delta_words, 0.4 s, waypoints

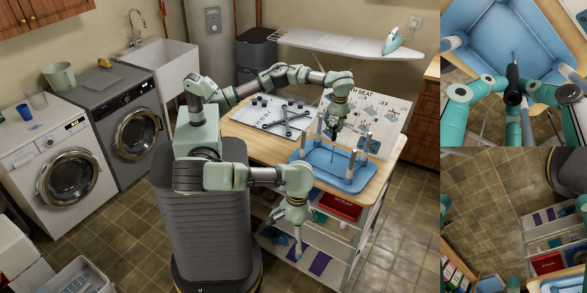R 151 841 597, 0 100 0, 1 0 100, 142, tips 0 -82 147, 71 41 147, -71 41 147. L 442 882 1164, 4 100 6, 83 -7 56, 13, tips 0 14 146, 14 -7 146, -12 -8 146. Base. Camera 1952, -6 63 78, 100 9 0

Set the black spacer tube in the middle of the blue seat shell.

R right 0 L right 3 down 9 near 9 tipaway 0 close 13t500486492i480511488m517510488 B500500500
